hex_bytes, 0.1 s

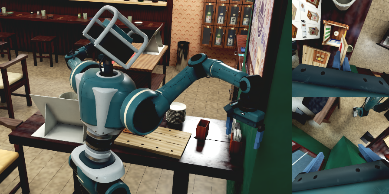R 363 597 980, 0 100 0, -63 0 78, 110. L -247 712 1978, 1 100 -1, 23 0 97, 3. Base. Camera 1800, 1 41 91, 100 -3 0

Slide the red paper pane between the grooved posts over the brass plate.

80080080080080080000085D82B832800800800FF5800800800
